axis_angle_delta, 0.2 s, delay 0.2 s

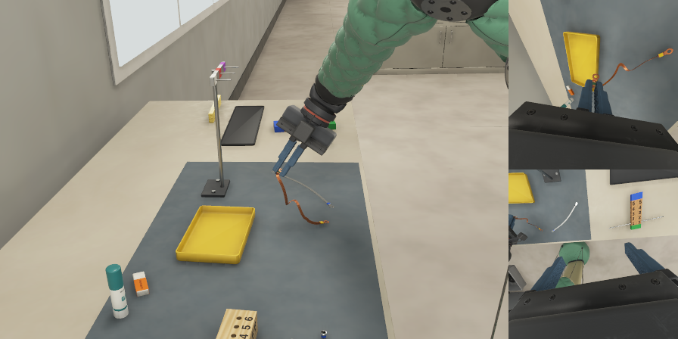R 569 -474 471, 0 0 -100, 0 -100 0, 110. L 686 -89 147, 55 5 -83, -78 38 -50, 6. Camera 767 906 590, -2 -91 -41, -100 4 -4

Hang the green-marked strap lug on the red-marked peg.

right position: 0.1 0.0 0.0; rotation: -0.85 -0.52 -0.05 0.1
left position: 0.6 -5.9 5.8; rotation: -0.68 -0.43 0.60 39.9; gripper: 0.0
